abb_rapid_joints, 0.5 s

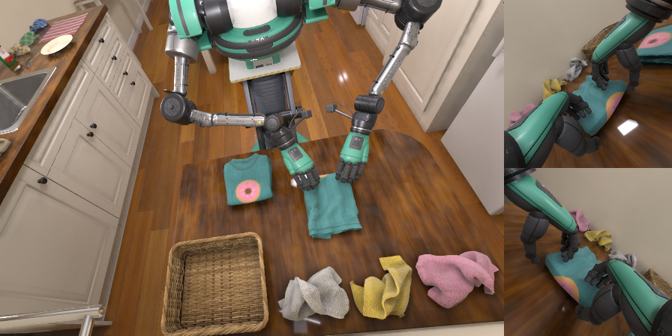R joints 59 22 -83 98 16 -58 67, 494 88 827, 13 15 -98, 91 37 18, 48, tips 15 15 124, 21 78 126, 4 78 125, -13 79 122, -28 81 109. L joints 52 69 -74 111 47 -27 33, 488 196 825, 11 -16 -98, -89 43 -17, 48, tips 15 -15 124, 21 -78 125, 4 -78 126, -12 -79 122, -27 -81 109. Torso joints 272. Base. Camera 915 16 1556, -56 -13 -82, 7 98 -20
T_ROB_R: MoveAbsJ [59.5,21.9,-83.0,97.8,16.4,-57.8,66.9], vmax, fine, tool0;
T_ROB_R: g_MoveTo 47.7;
T_ROB_R: Set_thumb [15.2,15.2,124.1];
T_ROB_R: Set_index [20.8,77.9,125.5];
T_ROB_R: Set_middle [3.9,78.0,125.1];
T_ROB_R: Set_ring [-12.7,78.6,122.0];
T_ROB_R: Set_little [-27.6,80.8,109.4];
T_ROB_L: MoveAbsJ [52.0,68.7,-74.2,111.4,46.7,-27.4,33.3], vmax, fine, tool0;
T_ROB_L: g_MoveTo 47.5;
T_ROB_L: Set_thumb [15.5,-15.3,124.4];
T_ROB_L: Set_index [21.1,-78.0,125.2];
T_ROB_L: Set_middle [3.9,-77.6,125.5];
T_ROB_L: Set_ring [-12.1,-78.9,121.8];
T_ROB_L: Set_little [-27.2,-80.7,109.3];
Set_torso [271.7];
Set_base [0.0,0.0,0.0];

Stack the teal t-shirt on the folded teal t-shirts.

T_ROB_R: MoveAbsJ [57.7,21.1,-83.5,94.8,14.3,-55.1,67.3], vmax, fine, tool0;
T_ROB_R: g_MoveTo 47.6;
T_ROB_R: Set_thumb [15.0,14.7,124.1];
T_ROB_R: Set_index [20.8,77.7,125.5];
T_ROB_R: Set_middle [3.9,78.8,125.2];
T_ROB_R: Set_ring [-12.7,78.4,122.0];
T_ROB_R: Set_little [-27.6,80.7,109.4];
T_ROB_L: MoveAbsJ [50.1,66.8,-74.5,108.7,44.7,-25.3,34.0], vmax, fine, tool0;
T_ROB_L: g_MoveTo 47.4;
T_ROB_L: Set_thumb [15.3,-14.8,124.4];
T_ROB_L: Set_index [21.1,-77.9,125.2];
T_ROB_L: Set_middle [3.9,-77.5,125.6];
T_ROB_L: Set_ring [-12.2,-79.5,121.8];
T_ROB_L: Set_little [-27.2,-80.6,109.3];
Set_base [0.1,-0.1,0.0];
